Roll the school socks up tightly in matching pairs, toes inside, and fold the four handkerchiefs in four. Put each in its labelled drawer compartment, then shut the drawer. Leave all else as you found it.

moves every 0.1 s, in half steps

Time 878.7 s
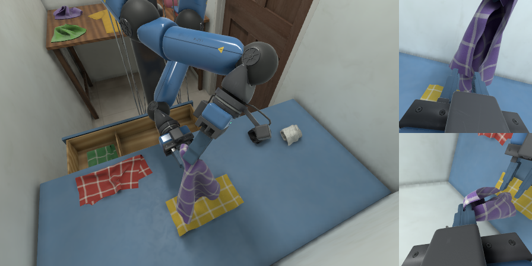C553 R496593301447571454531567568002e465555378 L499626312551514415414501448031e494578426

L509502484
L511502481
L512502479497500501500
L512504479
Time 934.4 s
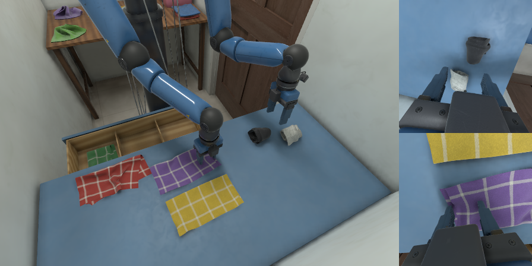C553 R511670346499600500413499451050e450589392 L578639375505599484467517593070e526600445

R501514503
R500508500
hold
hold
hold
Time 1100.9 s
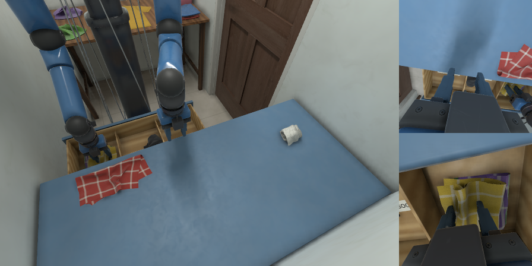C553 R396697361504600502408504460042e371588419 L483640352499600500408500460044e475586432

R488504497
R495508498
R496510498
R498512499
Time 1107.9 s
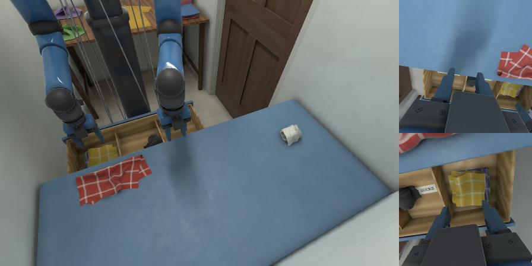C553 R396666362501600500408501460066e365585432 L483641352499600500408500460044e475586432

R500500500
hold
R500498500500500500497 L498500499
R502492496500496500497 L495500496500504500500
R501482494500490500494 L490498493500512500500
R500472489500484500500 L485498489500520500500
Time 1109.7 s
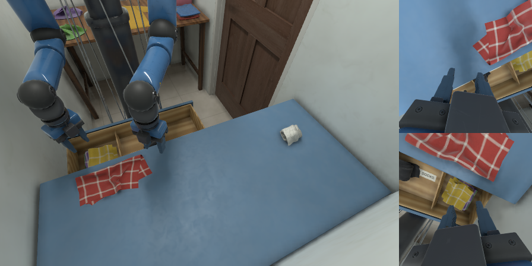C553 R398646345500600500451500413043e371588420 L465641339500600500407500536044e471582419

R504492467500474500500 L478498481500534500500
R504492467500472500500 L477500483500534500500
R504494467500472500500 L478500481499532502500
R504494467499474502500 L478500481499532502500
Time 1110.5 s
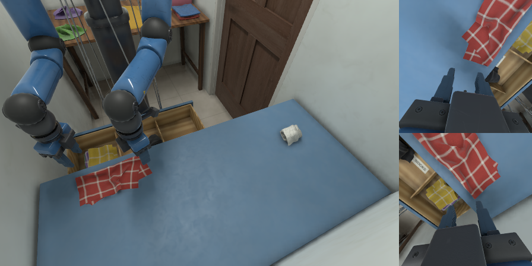C553 R400644330500600501489501401043e376589405 L456641332500600500434500575044e467578410

R505496460500474500500 L480502482500532500500
R506496459500472500500 L480500482500532500500
R506496457498474499500 L479500484498532499500
R506496457498474499500 L479502484498532499500
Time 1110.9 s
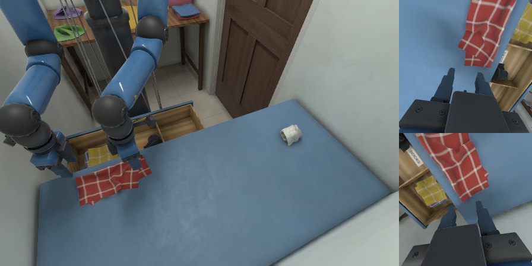C553 R401643320500600500512500401043e378588396 L450642327501600500458500591044e465575405

R506498459500474500500 L479502484500532500500
R507498459500474500500 L481502483500530500500
R506498463500478500500 L484502486500528500500
R504498471498484499500 L487500490500522500500
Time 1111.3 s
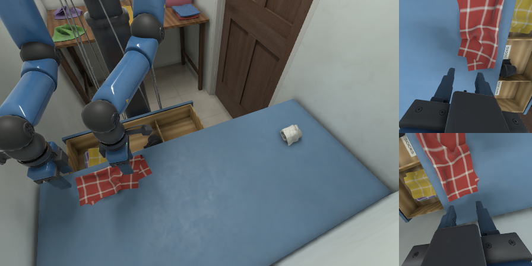C553 R402642312500600501529501404043e381586387 L446642324501600500478500598044e462572401

R503498479498488499500 L492500494499514502500
hold
R501498498 L500500500500502500500
R500500500499500502500
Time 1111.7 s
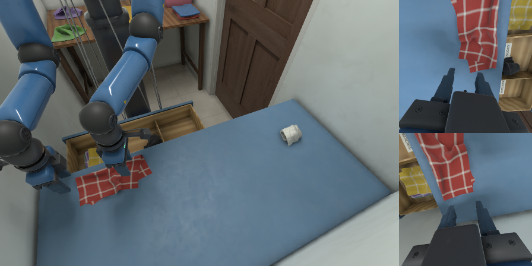C553 R403642308500600500536500407043e381585385 L445642323500600500487500599044e462571400

hold
hold
hold
R500508500e500510500 L500510500e500510500
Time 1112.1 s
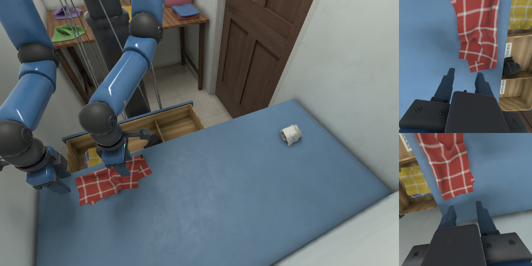C553 R403643308499600500536500407043e381585385 L445643322500600500487500599044e462571400

R500524500e500526500 L499526502e500528500
R500540500e500538500 L499540502e500540500
R500548500e500542500 L500548500e500540500
R500550500e500540500 L501548498e499540497
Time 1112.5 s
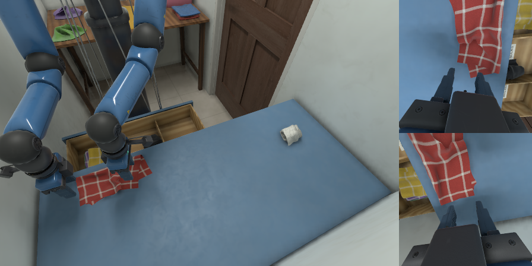C553 R403652308499600500536500407043e381593385 L445652323500600500487500599044e462578400

R500542500e500540500 L501542498e500540500
R500528500e500540500 L500528500e501542503
Re500526500 L499512502e501528503
hold
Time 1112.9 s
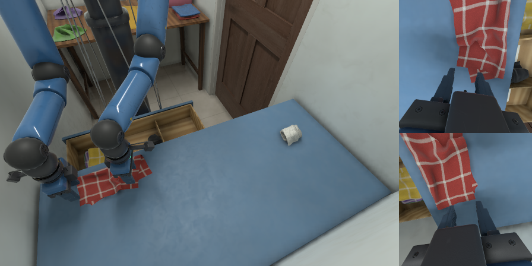C553 R403657308499600500536500407043e381601385 L445658322500600500487500599044e462587400

R499500502
hold
hold
R500504500 L499504502
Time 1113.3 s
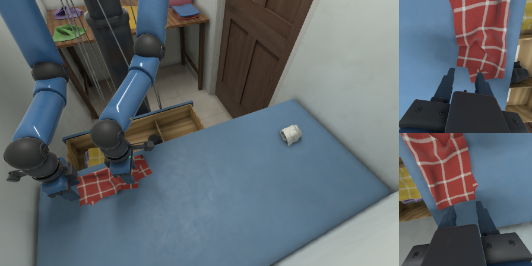C553 R403658308499600500536500407043e381601385 L445658323500600500487500599044e462586400

R499510502 L500510504
R498516504 L499516506
R496520505501500498500 L499518506
R495522506 L499520506
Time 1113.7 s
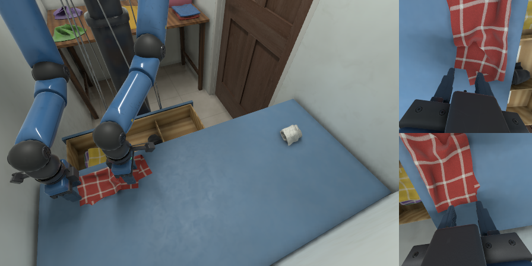C553 R402661309500600500536500407043e381601386 L445661324500600500487500599044e462587400

R498524505 L499524506
R498526504 L500526504
R499526502 L499526502
R499524502 L500524500
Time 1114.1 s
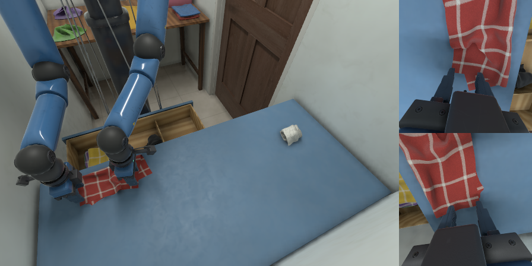C553 R402667309500600500536500407043e381601386 L444667325500600500487500599044e461586400

R500522500 L500520500
R500516500 L499516502502500501500
R500510500 L500512500
R500506500
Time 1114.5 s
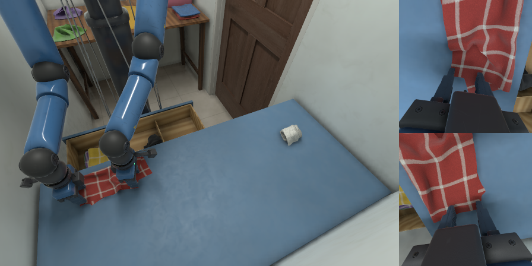C553 R402671309500600500536500407043e381601386 L444671325500600501487499599044e461584397

hold
L499500502
hold
hold
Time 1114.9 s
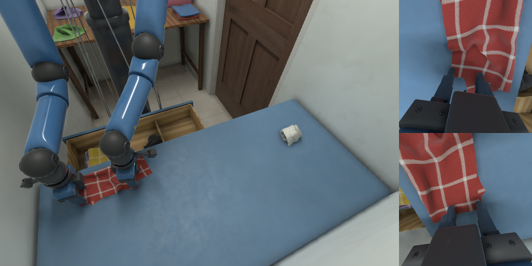C553 R402671309500600500536500407043e381601386 L444671325500600501487499599044e461585397

R500504500 L500504500
R500508500 L500510500
R500510500 L500512500
R500508500 L500512500
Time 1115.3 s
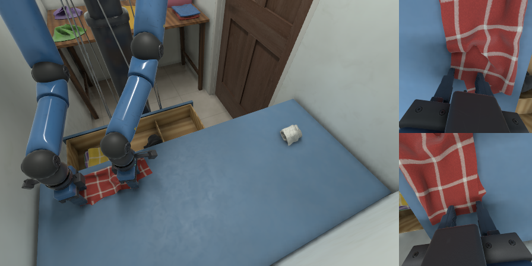C553 R402672309500600500536500407043e381601385 L444673324500600501487499599044e461584396

R500506500500500500497 L500510500500500500497
R500506500500500500496
R500506500500500500509 L501508503500500500500
R500508500 L502506501
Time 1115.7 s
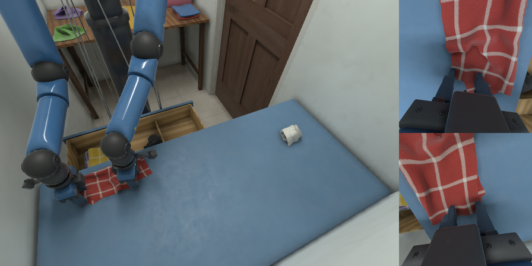C553 R402672309500600500536500407039e381600385 L444673325500600500487500599041e461583396

hold
L502508501
hold
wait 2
R499508502502500501495 L502506501500500500496
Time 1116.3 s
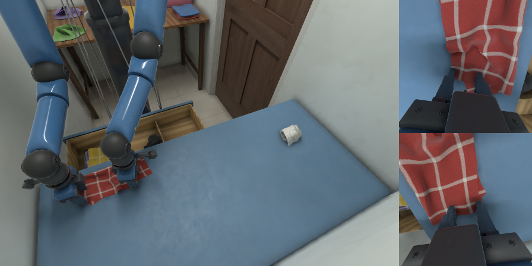C553 R402672309500600500536500407042e381601385 L444673325500600501487499599041e461583396

hold
L502508501
hold
R499506502
hold
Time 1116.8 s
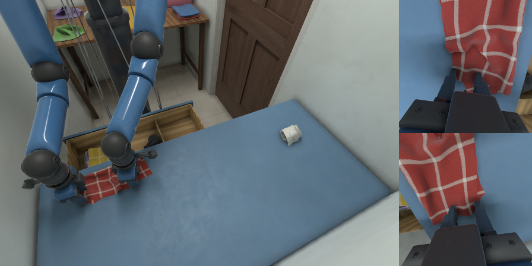C553 R402672309500600500536500407037e381601385 L444673325500600500487499599037e461583396

R499508502500500500495 L501506503500500500494
R498508504 L500508504
R498508505500500500496 L499508506500500500497
R497508507 L500508509
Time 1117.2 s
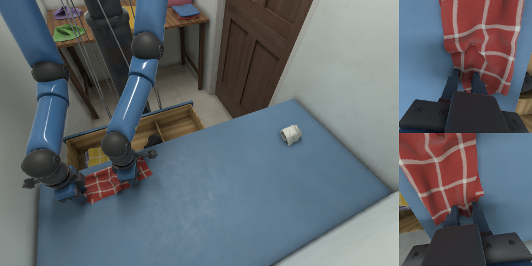C553 R402672310500600500536500407028e381601386 L444673325500600500487500599029e461584397

R497508507
R499508508 L500508509
R499508508
hold
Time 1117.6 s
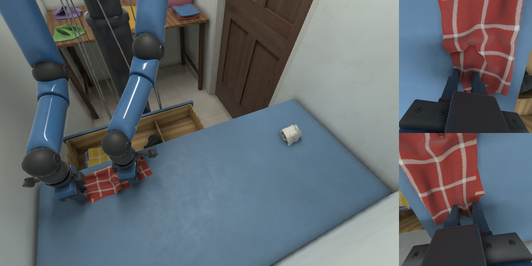C553 R401672310500600499536499407028e381601387 L444673326500600500487500599028e461585398

hold
L500510504
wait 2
R498508504502500501493 L500508504501500498492
hold
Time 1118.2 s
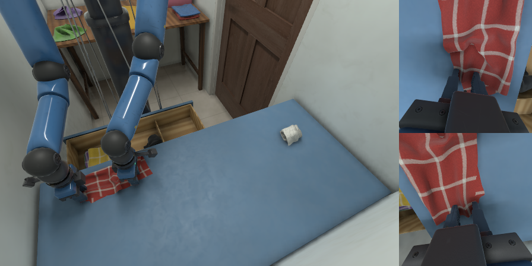C553 R401672311500600500536500407028e381601387 L444673326500600500487500599028e461585398

L500508504500500500500
hold
hold
L502506501500500500503
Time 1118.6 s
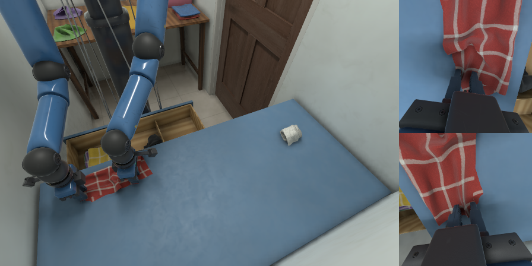C553 R401672311500600500536500407021e381601387 L444673326500600500487500599020e461585399

R498508504502500501496 L501508503500500500496
R498508505 L500508504
R497508507500500500494 L499508506500500500490
R496508509 L499508508
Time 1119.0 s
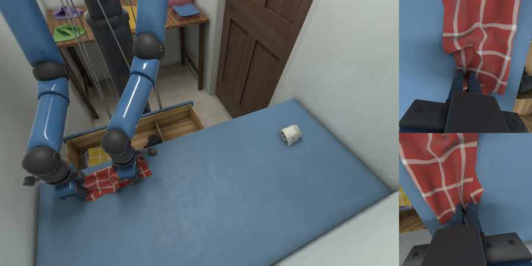C553 R401672312500600500536500407011e380601387 L444672327500600500487500599013e461586400

R497508507502500501497 L500508509501500498495
R497508507 L500508509503500499500
R497508507500500500497 L500508509502500501497
R496508509 L500508511
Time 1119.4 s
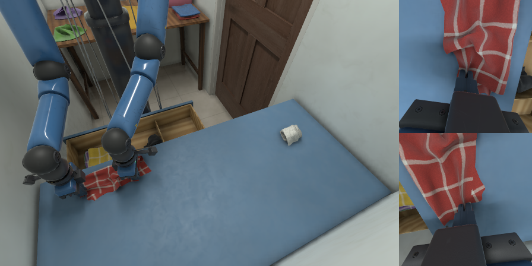C553 R401672312500600499536499407002e380602389 L444672328500600500487500599003e461587401

R496508509 L500508511
R496508509 L500508511
R496508509 L500508511
R496508509
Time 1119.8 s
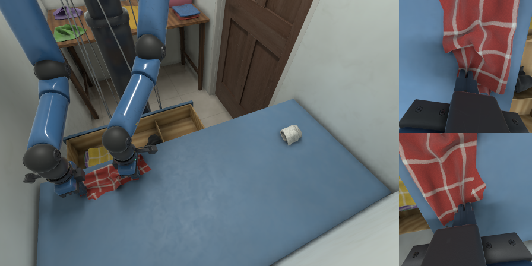C553 R400672314500600499536499407002e380602390 L444672329500600500487500599003e462588403

L499508506
R498506505 L499508506
R498506504
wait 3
R499502502500500500500 L500504504
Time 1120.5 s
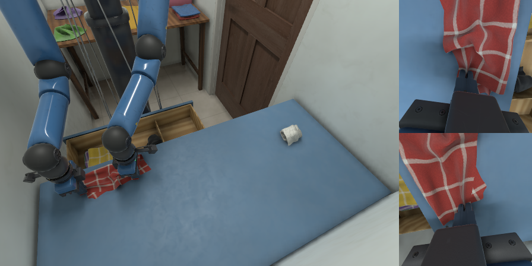C553 R400672314500600500536499407002e380602390 L444672329500600500487500599003e462588403

R501496503498500499500 L502498505500498500500
R501488503495500498500 L503490503498496499500
R502480501493500497500 L502480501496494498500
R502476501493500497500 L502474501496494498500
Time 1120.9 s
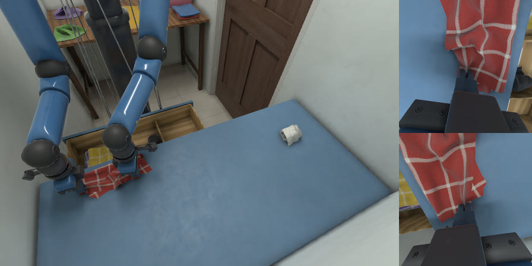C553 R400670314502600496536496407002e379603393 L444670330500600498484502599003e462590406

R504474502492500499500 L505474502496494498500
R504474502 L505474502496494498500
R502474501 L505474502496494498500
R502474501 L507476503496494498500
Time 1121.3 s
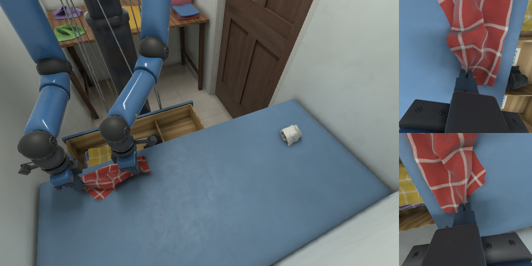C553 R401665314503600492536492407002e378603396 L445665330501600496480504598003e463592409

R502476501 L508476506496494498500
R502478501 L506476505497494501500
R502478501 L506480505497494501500
R502484501 L506484505498496499500
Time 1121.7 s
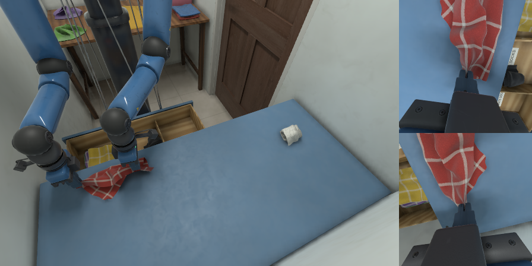C553 R401659315503600493536492407002e378603396 L447659331502600493475507597003e464594413

R502490501 L505490504498498499500
R500494500 L504496502
R500498500
hold
